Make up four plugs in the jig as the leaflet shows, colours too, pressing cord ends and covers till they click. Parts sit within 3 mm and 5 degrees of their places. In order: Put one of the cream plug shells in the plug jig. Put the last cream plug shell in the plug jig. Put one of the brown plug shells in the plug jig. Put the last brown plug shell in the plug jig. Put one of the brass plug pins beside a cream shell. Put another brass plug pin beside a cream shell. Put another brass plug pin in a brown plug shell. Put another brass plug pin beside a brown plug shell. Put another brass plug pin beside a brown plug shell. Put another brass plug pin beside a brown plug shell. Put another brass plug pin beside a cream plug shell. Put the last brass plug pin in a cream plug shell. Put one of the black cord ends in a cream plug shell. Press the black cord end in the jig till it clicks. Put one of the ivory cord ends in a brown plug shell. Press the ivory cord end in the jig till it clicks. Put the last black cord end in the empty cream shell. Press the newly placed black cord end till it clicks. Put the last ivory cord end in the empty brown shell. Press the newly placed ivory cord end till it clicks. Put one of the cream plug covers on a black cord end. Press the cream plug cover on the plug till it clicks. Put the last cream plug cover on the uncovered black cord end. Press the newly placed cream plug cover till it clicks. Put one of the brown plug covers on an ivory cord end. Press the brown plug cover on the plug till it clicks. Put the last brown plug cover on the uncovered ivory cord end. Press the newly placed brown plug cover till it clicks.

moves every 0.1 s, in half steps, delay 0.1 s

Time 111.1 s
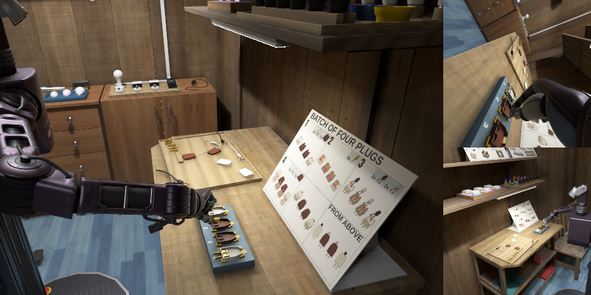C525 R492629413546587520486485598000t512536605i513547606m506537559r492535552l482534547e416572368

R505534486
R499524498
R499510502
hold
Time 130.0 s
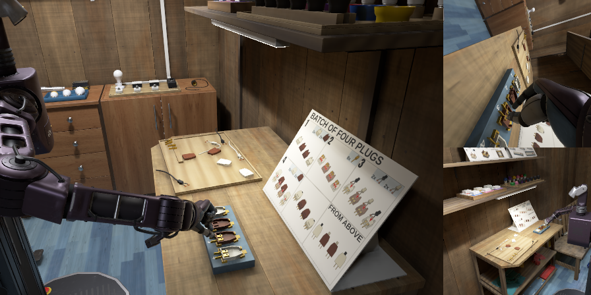C525 R492630409555582515488490599001t512529605i513550605m506536562r492534555l482533550e413571366

R465486602
R459496627502496501500
R457498634502496499500
R453498635502496499500
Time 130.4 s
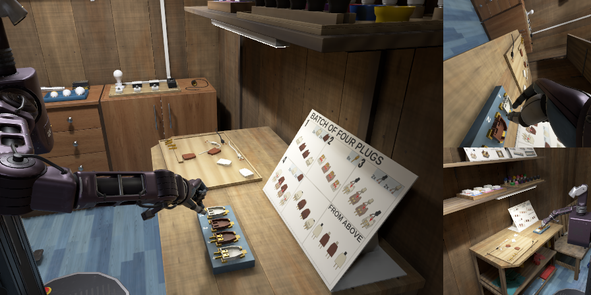C525 R485627430554583516487489598001t512529605i513550605m506536562r492534555l482533550e413570366

R453498635501496502500
R453498635501496502500e550522541
R454500632502496501500e555526550
R455500634502496501500
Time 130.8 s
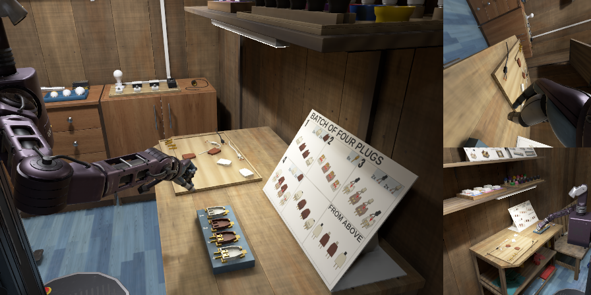C525 R475627458553583518484489598001t512529605i513550605m506536562r492534555l482533550e421575373

R454500632
R455498634502498499500
R456498632502496499500
R456498632
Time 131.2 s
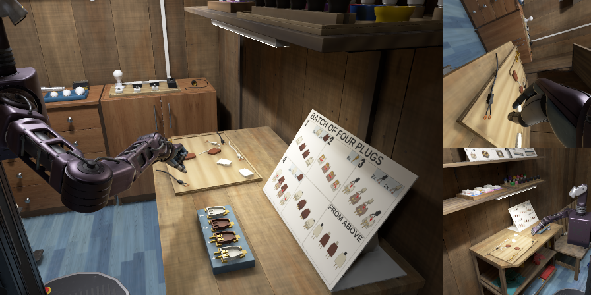C525 R466627485552583521481487597001t512529605i513550605m506536562r492534555l482533550e433584387

R454498632502496499500
R454498630502496499500
R454500632502496501500
R456500630
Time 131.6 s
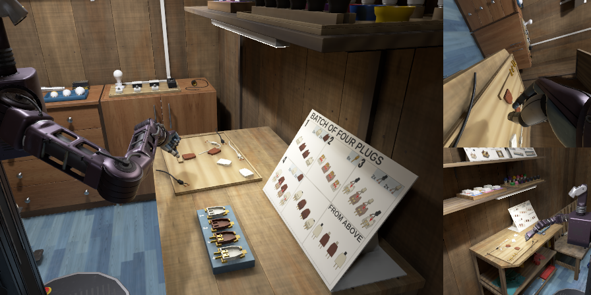C525 R457627512550583523479487597001t512529605i513550605m506536562r492534555l482533550e441595411

R455498628502496499500e505518627
R457498619
R462502605502496499500
R470514582
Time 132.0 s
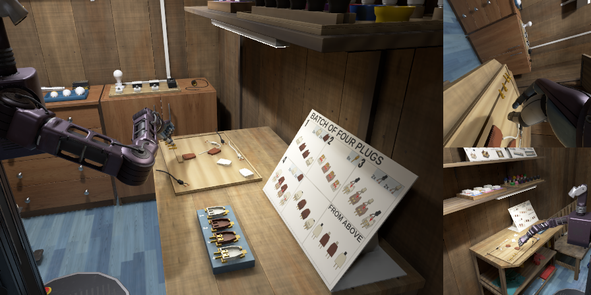C525 R447627540549583525477486596001t512529605i513550605m506536562r492534555l482533550e441600442

R477524562
R486534533500498500500
R493534512
R499522502
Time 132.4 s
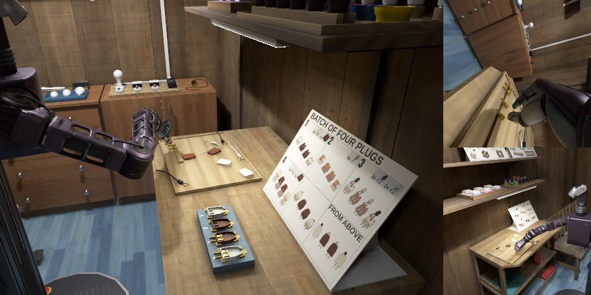C525 R444632549549584525476485596001t512529605i513550605m506536562r492534555l482533550e438603450

hold
hold
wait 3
R499500498
hold
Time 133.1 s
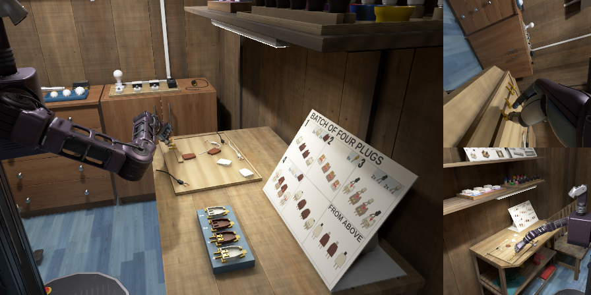C525 R444634549549583525475485596001t512529605i513550605m506536562r492534555l482533550e438604450

R498500499
hold
hold
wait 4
R498506501
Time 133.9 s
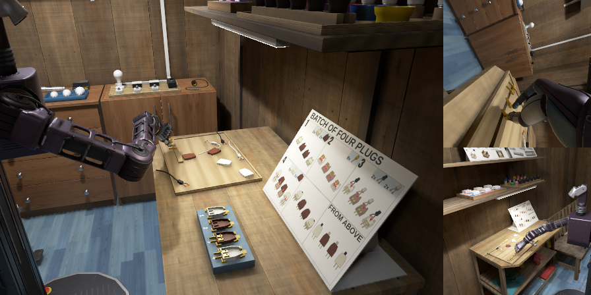C525 R444634549549583525475485596001t512529605i513550605m506536562r492534555l482533550e438604450

R498512501499500498500
R498516501499502498500
R498518501
R496518501
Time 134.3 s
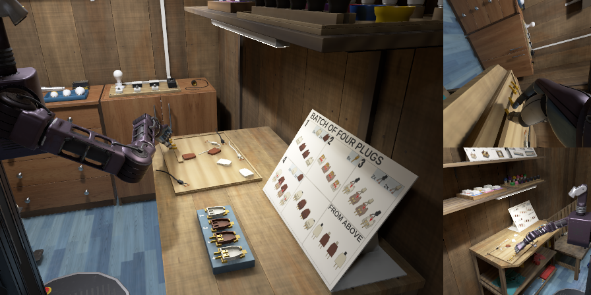C525 R444637549550583525476486596001t512529605i513550605m506536562r492534555l482533550e437605450

R498514501
R499510502
R499506502
R498504501
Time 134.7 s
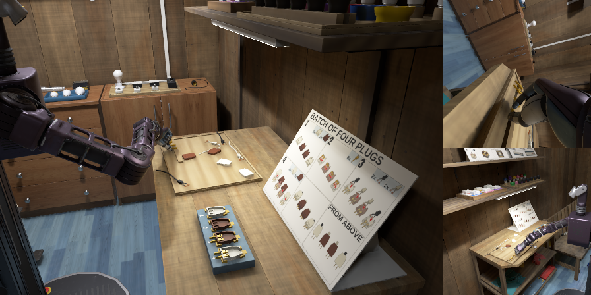C525 R444640549550583525476486596001t512529605i513550605m506536562r492534555l482533550e436607450

hold
R498500501
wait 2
Rt500507499i500496500
hold
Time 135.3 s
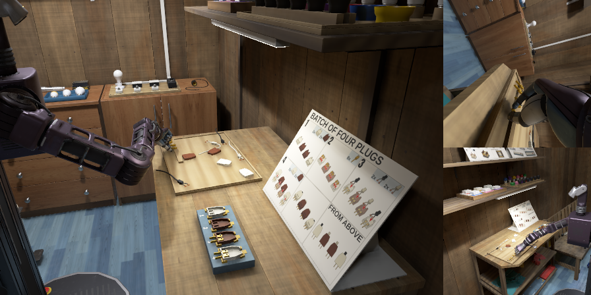C525 R444640549550583525476486596001t512529605i513550605m506536562r492534555l482533550e435607450

Ri500495500
Ri501495500
R498496501i500498499
R498490501t501503499i501497498m500500499r499500499l500500499
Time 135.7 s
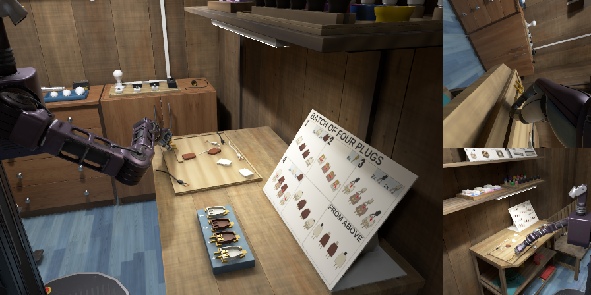C525 R444640549550583525476486596000t512535604i514546606m506536562r492534555l482533550e436607450

R498480501t501506499i501495498m500500498r499500498
R498470501l500500498
R498472501m500500498r500500498
R498484501
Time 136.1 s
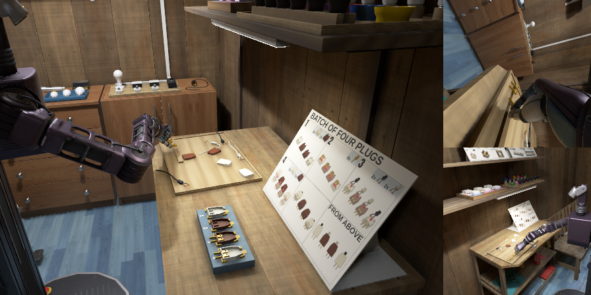C525 R444636549550583525476485596000t512534605i514543606m506537560r491534553l482533548e437606450

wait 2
R498500501
R499496498
R500476494
R505458480
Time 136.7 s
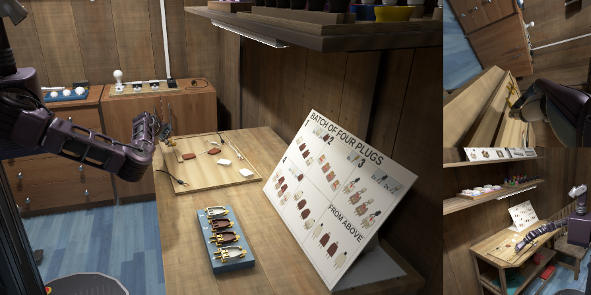C525 R444634549550583525476486596000t512534605i514543606m506537559r491534552l482533548e438604450

R520462443499502498500
R533478404499504498500e525482407
R541490380501504498500e518482379
R543496373501504498500
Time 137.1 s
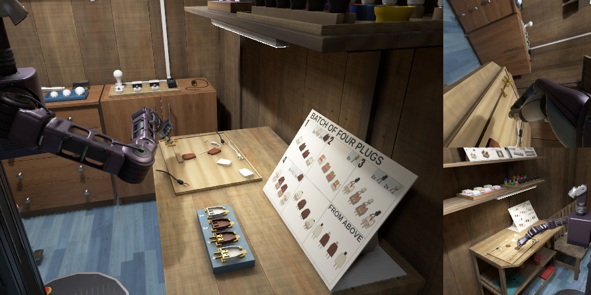C525 R449627535551582524478486596000t512534605i514543606m506537559r491534552l482533548e442600433

R544500368501504498500
R544500368501504498500
R544502370499504498500
R546502370499504498500
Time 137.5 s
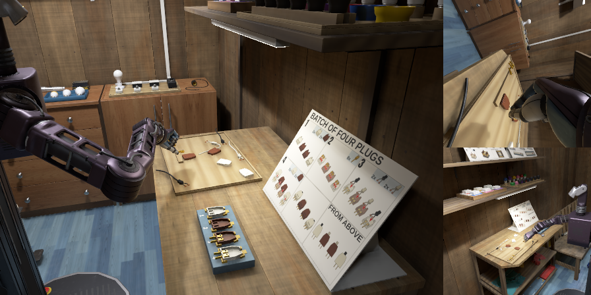C525 R458627511553581524480484597000t512534605i514543606m506537559r491534552l482533548e441597412

R544500370499504498500
R544500370501504498500
R544500370501504498500
R543500373501504498500
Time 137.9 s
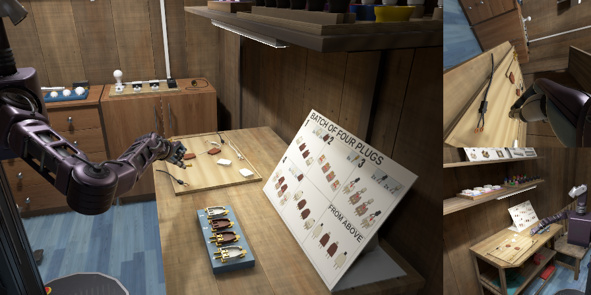C525 R467627484555580523482484597000t512534605i514543606m506537559r491534552l482533548e433586388

R541500382499504498500
R538500393499504498500
R536500400499504498500
R537500397501504498500
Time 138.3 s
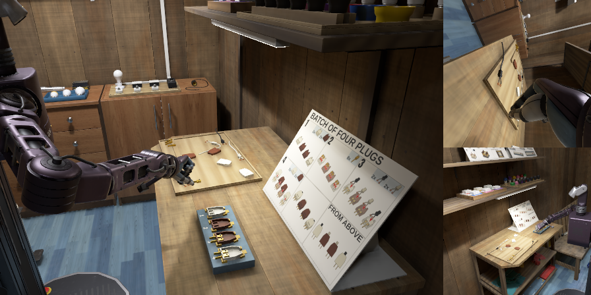C525 R476627459557579522484484597000t512534605i514543606m506537559r491534552l482533548e423575374

R536500395
R535500398501502498500
R533502404501502498500
R528512424501502498500
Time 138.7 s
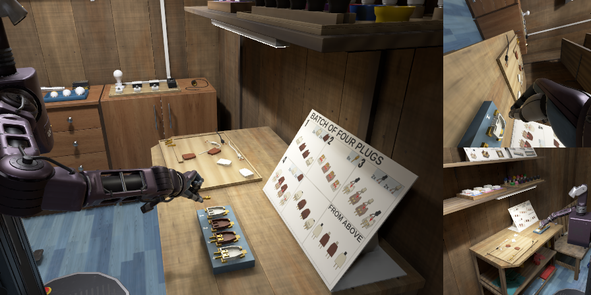C525 R484627437558578522487483598000t512534605i514544606m506537559r491534552l482533548e415571367

R519524447
R509534473
R502532491
R498520501
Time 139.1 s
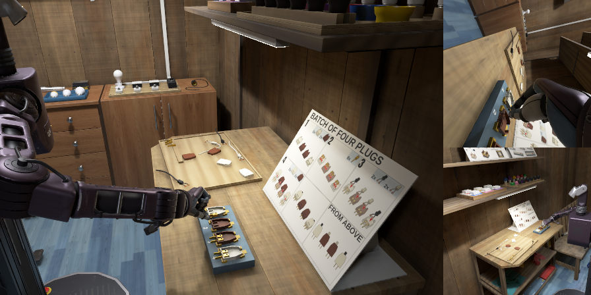C525 R489632424559578522487482598000t512534605i514544606m506537559r491534552l482533548e414572367

R499506502
hold
hold
hold
hold
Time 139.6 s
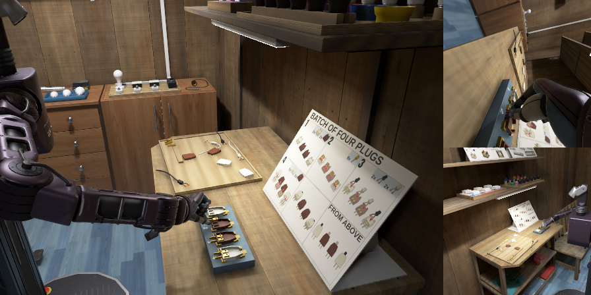C525 R489634424559578522487482598000t512534605i514544606m506537559r491534552l482533548e414573367

R499498504
hold
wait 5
R499500502499504496500
R498500501500508494500
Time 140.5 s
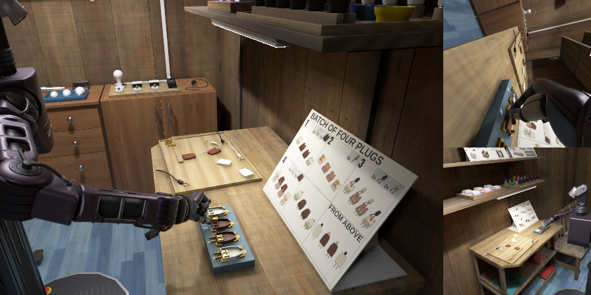C525 R489634424559578522487482598000t512534605i514544606m506537559r491534552l482533548e414573367

R498502501
R498504501
R499506502
R499506502
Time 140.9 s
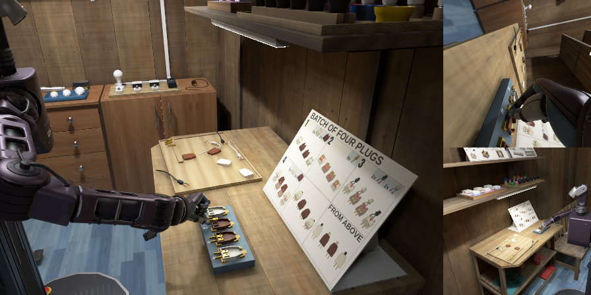C525 R488635424562576520490482598000t512534605i514544606m506537559r491534552l482533548e413573367

R498504501
R496504501
hold
R499502502
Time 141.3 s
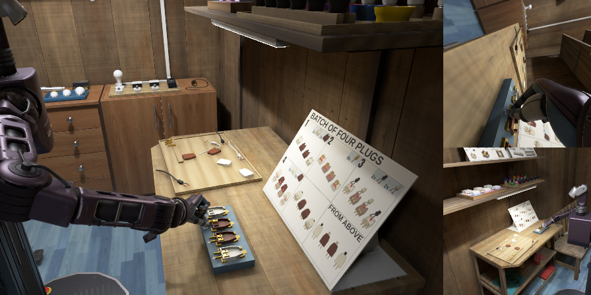C525 R488636424562576520490482598000t512534605i514544606m506537559r491534552l482533548e413574367

R499504502e498510501
R499504502e498512501
R500504500e498508501
Re498508501
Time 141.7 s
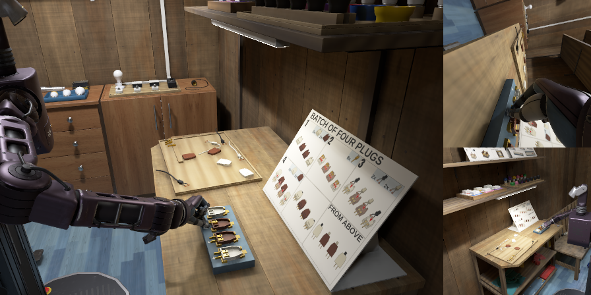C525 R488637424562576520490482598000t512534605i514544606m506537559r491534552l482533548e413575367

R501500502
hold
hold
Rt501503499i500499500
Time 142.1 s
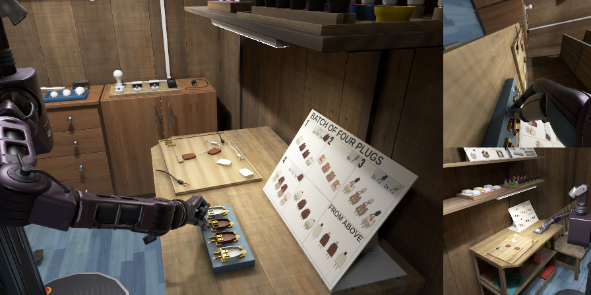C525 R488637424562576520490482598000t512535605i514544606m506537559r491534552l482533548e413576367

Rt499500500i500501500
Rt500498500i500502500
Rt500495500i500504500
Rt501493500i499510501m500500501r500500501l500500501
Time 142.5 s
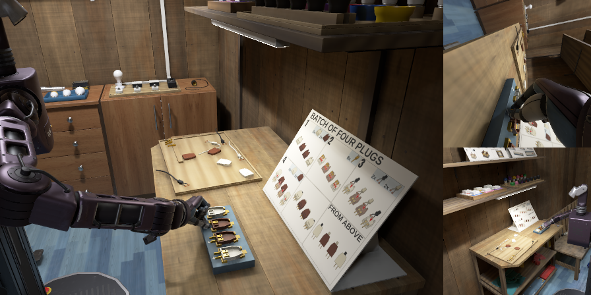C525 R488637424562576520490482598000t511533605i514545606m506537559r491534552l482533548e413576367

Rt501494499i498511500m500500502r500500502
Rt502495499i499506499
Ri499502498m500500502r500500502l501500501
Rt502499500i500499499l501500501
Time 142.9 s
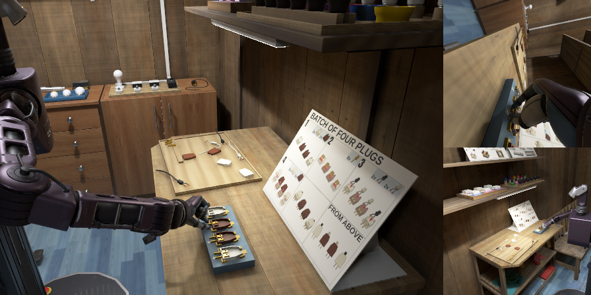C525 R488637424562576520490482598004t511528604i513552606m506537561r492534554l481533548e413576367

Ri500498500
Rt502500500l500500501
hold
Rt503500500
Rt503501501
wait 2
R499498502
R499494502t503501500
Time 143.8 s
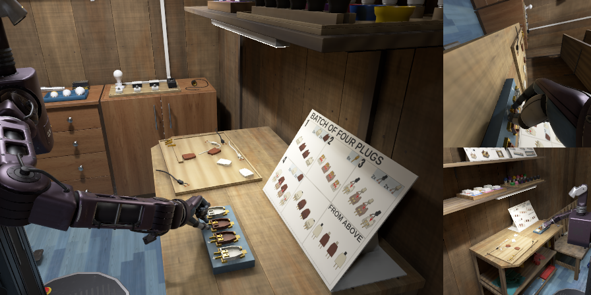C525 R488637424562576520490483598002t512528605i513550605m506536562r492534555l482533550e413576367

R501486502
R501476502t501501500
R499476502t499500500
R499484502t498500500
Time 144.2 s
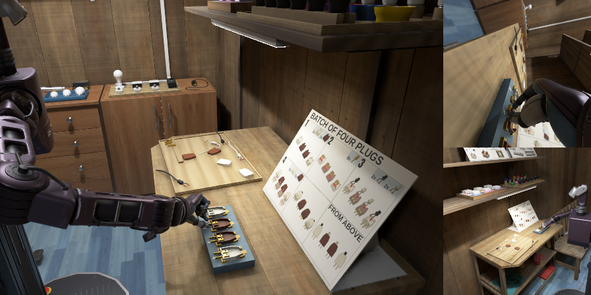C525 R488635424562576520490483598001t515529605i513550605m506536562r492534555l482533550e412574366

hold
hold
hold
R496480516i500501500
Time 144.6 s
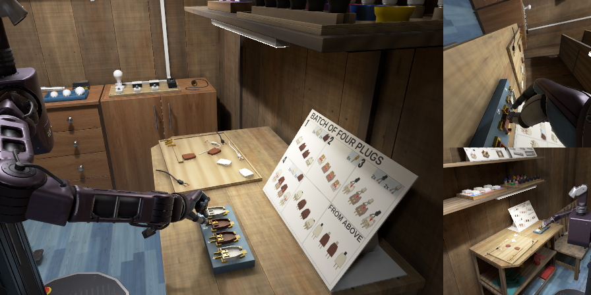C525 R488633424562576520490482598001t513529605i513550605m506536562r492534555l482533550e412573366

R488462534498500501500
R475466571499498502500
R464484605499496502500
R461496618499496502500
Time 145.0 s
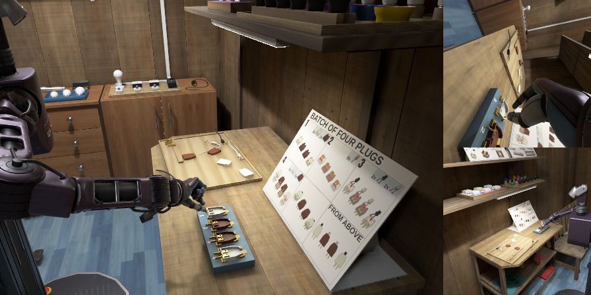C525 R483628437561577520489483598002t513529605i513550605m506537562r492534555l482533550e413573367

R460496616499496502500e538516527
R458496617499494504500
R457498619499494504500
R456500623
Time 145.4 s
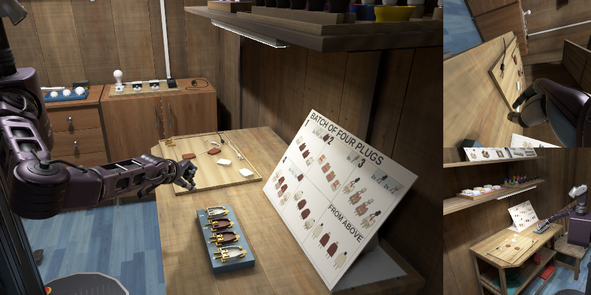C525 R475627461558579521485484598002t513529605i513550605m506537562r492534555l482533550e422578374

R456498630499498502500
R455498634499496502500
R453498636499494502500
R453498636501494502500
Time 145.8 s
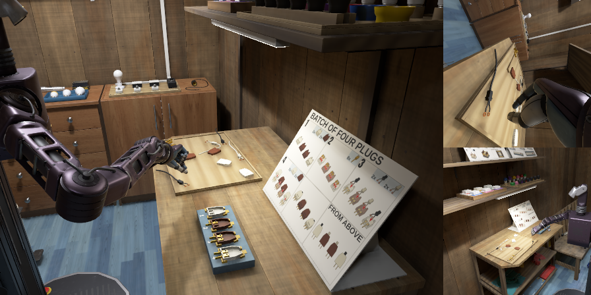C525 R467627485556580522484485597002t513529605i513550605m506537562r492534555l482533550e430589386

R451498637501496502500
R451500635499496502500
R450500633499494502500
R451498635499494504500
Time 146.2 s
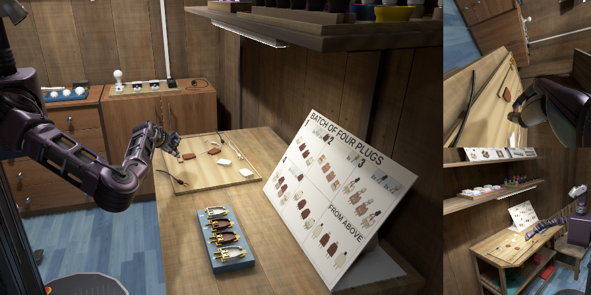C525 R457627513554581523481485597002t513529605i513550605m506537562r492534555l482533550e438601411

R451498635499494504500
R454498630
R456498621501496502500e492494618
R461504603501496502500e491486598
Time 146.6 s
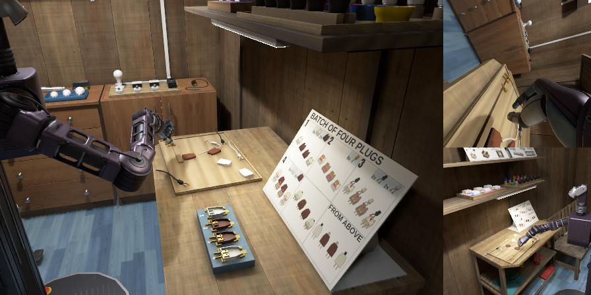C525 R448627540551583524478485596002t513529605i513550605m506537562r492534555l482533550e439606439

R470516582500496500500
R478528558500496500500
R489534530
R496532509
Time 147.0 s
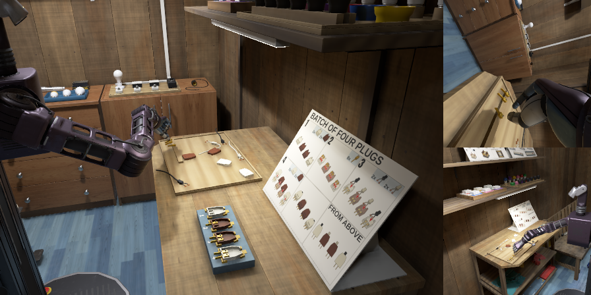C525 R442632556549583525475486596002t513529605i513550605m506537562r492534555l482533550e435605457

hold
hold
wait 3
R498500499
hold
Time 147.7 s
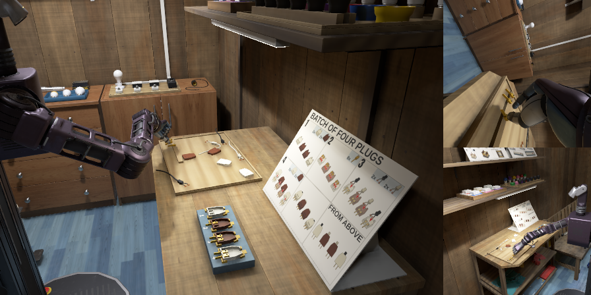C525 R442634556549583526475485596002t513529605i513550605m506537562r492534555l482533550e434606457

hold
R500500500
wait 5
R498506501
R498512501
R498518501498502501500
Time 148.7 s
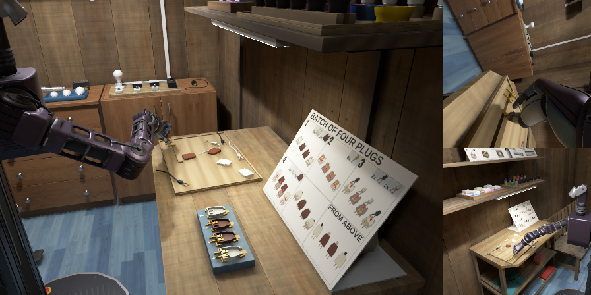C525 R442635556549583525475485596002t513529605i513550605m506537562r492534555l482533550e434607457

R499518502
R496516501
R496514501
R498510501
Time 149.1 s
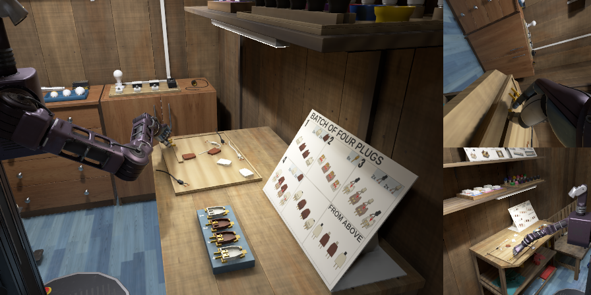C525 R442639556549584524476486596002t513529605i513550605m506537562r492534555l482533550e433608457

R498508501
hold
hold
hold
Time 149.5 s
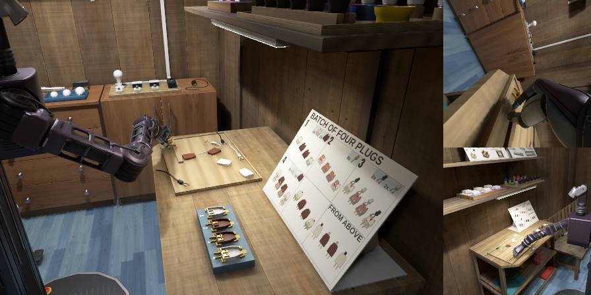C525 R442640556549584524476486596002t513529605i513550605m506537562r492534555l482533550e432609457

Rt500505500i501495500
hold
Rt500505500i501495500
Rt500505500i500495500
R500496500t500504499i500496499
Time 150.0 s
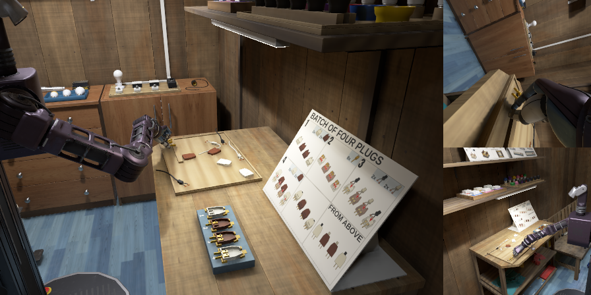C525 R442640556549584524476486596000t513534605i514546606m506537562r492534555l482533550e432609457

R500490500m500500498r500500498l500500498
R498480501t500506498i501494498
R498470501m500500498r500500498
R498472501i501495499m500500498r500500498l501500499
